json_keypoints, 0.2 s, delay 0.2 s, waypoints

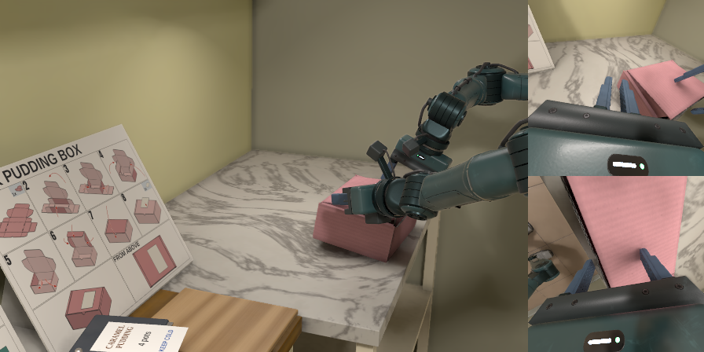R 473 -18 100, 38 -2 -92, 92 -7 38, 81. L 545 179 147, 78 -55 -29, -59 -81 -5, 16. Base. Camera 223 1343 549, 37 -88 -29, -92 -39 1
{"right": {"points": [427.7, -15.2, 210.9, 427.1, -14.4, 80.7, 519.8, -21.5, 119.1]}, "left": {"points": [451.2, 244.9, 182.4, 534.3, 164.2, 146.2, 555.2, 192.9, 147.8]}, "base": [0.0, 0.0, 0.000]}

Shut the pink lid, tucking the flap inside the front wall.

{"right": {"points": [432.2, -15.5, 192.6, 420.5, -13.8, 62.9, 516.5, -21.1, 93.5]}, "left": {"points": [451.0, 283.3, 191.9, 534.0, 203.7, 147.7, 564.1, 248.7, 157.7]}, "base": [-0.7, -0.5, 0.000]}
